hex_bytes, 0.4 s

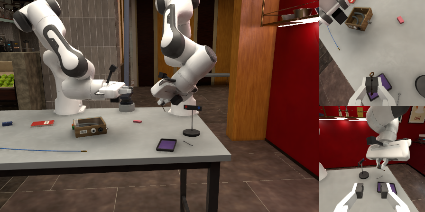R -129 181 1041, 100 0 -5, -5 0 -100, 30. L 10 225 996, -63 71 30, 65 28 71, 1. Camera 1250, 0 24 97, 100 1 0

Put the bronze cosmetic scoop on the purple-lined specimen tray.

8008008018008008009E769782888162466DAAAFF3
